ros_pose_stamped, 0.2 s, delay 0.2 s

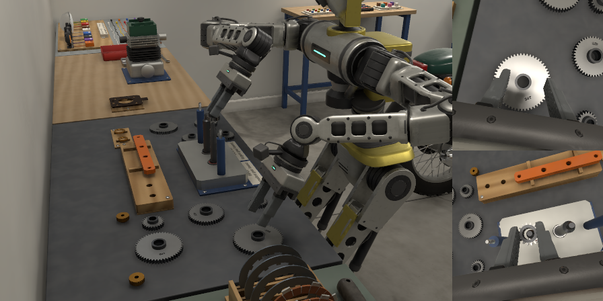R 423 31 187, 58 2 -82, 3 -100 -1, 25. L 411 373 70, 50 1 -87, 2 -100 0, 51. Base. Camera 710 1248 648, -23 -88 -42, -97 26 -1
right_pose: {position: {x: 0.4226, y: 0.0313, z: 0.1867}, orientation: {x: -0.953, y: -0.012, z: -0.303, w: 0.008}}
right_gripper: {position: 0.0250}
left_pose: {position: {x: 0.4106, y: 0.3733, z: 0.0704}, orientation: {x: -0.966, y: -0.012, z: -0.259, w: 0.003}}
left_gripper: {position: 0.0515}
base: {forward: 0.0000, left: 0.0000, turn_left: 0.000}

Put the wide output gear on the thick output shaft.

right_pose: {position: {x: 0.4238, y: 0.0323, z: 0.1716}, orientation: {x: -0.953, y: -0.012, z: -0.303, w: 0.008}}
right_gripper: {position: 0.0004}
left_pose: {position: {x: 0.4109, y: 0.3745, z: 0.0449}, orientation: {x: -0.966, y: -0.013, z: -0.258, w: 0.003}}
